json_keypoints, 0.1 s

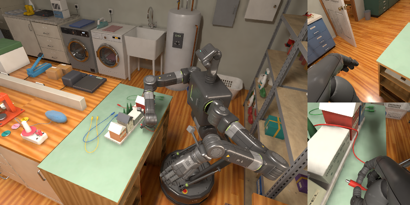R 417 -16 900, 48 -15 -86, -60 -77 -21, 1, tips 19 35 107, 20 55 108, 7 45 63, -11 43 55, -22 42 51. L 328 472 1132, 21 -35 -91, -86 -50 0, 96, tips 15 12 123, 21 -106 124, 4 -106 125, -13 -107 122, -28 -104 102. Base. Camera 488 897 1865, -12 -77 -63, -99 14 2
{"right": {"points": [359.1, 1.2, 1003.6, 423.1, -8.4, 902.0, 410.7, -24.2, 897.8], "thumb": [19.1, 34.6, 106.6], "index": [20.5, 55.2, 107.9], "middle": [6.7, 45.2, 62.7], "ring": [-10.6, 43.4, 55.2], "little": [-22.0, 42.4, 50.7]}, "left": {"points": [302.7, 513.7, 1241.9, 277.6, 442.3, 1132.3, 377.7, 500.8, 1132.6], "thumb": [15.1, 12.0, 123.1], "index": [21.1, -105.7, 124.2], "middle": [4.0, -106.2, 125.3], "ring": [-12.5, -106.9, 121.5], "little": [-28.1, -104.4, 102.2]}, "base": [0.0, 0.0, 0.000]}

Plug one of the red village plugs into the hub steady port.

{"right": {"points": [363.5, -3.9, 1005.3, 425.3, -11.4, 902.2, 413.2, -26.9, 898.1], "thumb": [20.1, 43.9, 102.5], "index": [20.7, 45.1, 100.9], "middle": [6.7, 45.2, 62.2], "ring": [-10.8, 43.4, 54.8], "little": [-21.4, 42.4, 51.0]}}
